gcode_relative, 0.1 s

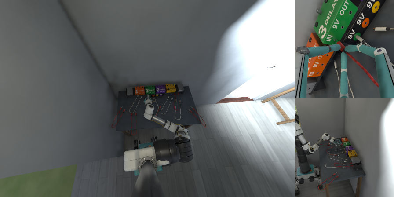R 633 -102 102, 80 -5 -60, -60 4 -80, 10, tips 0 -18 199, 8 2 197, -7 2 197. Base. Camera 40 -16 1188, 47 -7 -88, -15 -99 0

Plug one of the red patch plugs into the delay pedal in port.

G91 G1 X3.0 Y0.4 Z0.2 A-0.1 B-2.5 C0.0 S7.9
